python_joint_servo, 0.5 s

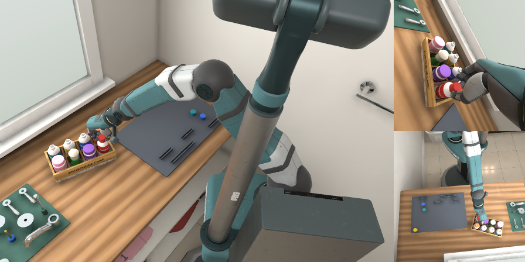R joints -67 43 94 4 -15, 307 592 116, 16 -3 -99, 20 98 0, 18, tips 13 30 124, 24 63 126, 6 62 124. Torso joints 656. Base. Camera -402 282 1013, 67 -3 -75, 8 -99 11
arm.servo_j([-1.166, 0.756, 1.647, 0.075, -0.261])
arm.gripper.move(0.018)
arm.move_thumb(0.013, 0.030, 0.124)
arm.move_index(0.024, 0.063, 0.126)
arm.move_middle(0.006, 0.062, 0.124)
torso.move(0.656)
base.move(0.000, 0.000, 0.000)

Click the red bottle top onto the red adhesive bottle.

arm.servo_j([-1.171, 0.764, 1.651, 0.067, -0.288])
arm.gripper.move(0.003)
arm.move_thumb(0.018, 0.058, 0.114)
arm.move_index(0.021, 0.047, 0.120)
arm.move_middle(0.005, 0.052, 0.120)
